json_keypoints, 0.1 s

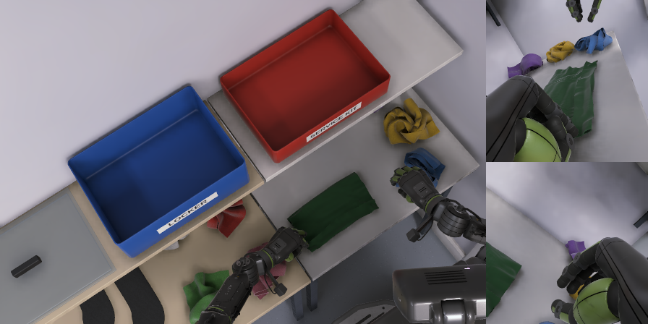R 379 -244 114, 43 -1 -90, 90 -1 43, 14, tips 15 32 125, 21 61 125, 4 62 125, -12 62 122, -28 64 109. L 412 50 16, -11 -50 -86, -30 84 -46, 0, tips 21 -44 81, 17 -48 124, 6 -43 74, -10 -40 66, -22 -39 60. Base. Camera -11 321 1932, 36 -13 -92, -55 -83 -10
{"right": {"points": [327.4, -242.9, 222.3, 363.0, -243.9, 106.4, 394.0, -244.3, 121.1], "thumb": [15.1, 32.4, 124.7], "index": [20.7, 61.5, 124.9], "middle": [4.0, 61.9, 125.2], "ring": [-12.5, 61.9, 121.7], "little": [-27.7, 64.3, 109.3]}, "left": {"points": [424.9, 110.4, 118.7, 409.1, 58.5, 11.3, 415.0, 41.7, 20.4], "thumb": [21.1, -44.3, 80.6], "index": [17.2, -47.6, 124.5], "middle": [6.2, -43.3, 74.5], "ring": [-9.7, -40.3, 66.3], "little": [-22.4, -38.7, 59.7]}, "base": [0.0, 0.0, 0.000]}

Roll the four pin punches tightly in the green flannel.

{"right": {"points": [327.2, -242.8, 222.4, 362.9, -243.7, 106.5, 394.0, -244.1, 121.2], "thumb": [15.0, 31.7, 124.8], "index": [20.5, 62.0, 124.8], "ring": [-12.5, 61.7, 121.7], "little": [-27.6, 64.3, 109.3]}, "left": {"points": [424.6, 110.3, 116.7, 408.9, 58.3, 9.3, 414.8, 41.5, 18.4], "thumb": [21.1, -44.3, 80.5], "index": [17.1, -47.4, 124.5], "middle": [6.6, -43.7, 74.9], "ring": [-10.0, -40.2, 66.7], "little": [-21.7, -39.1, 59.3]}, "base": [-0.2, 0.0, 0.000]}
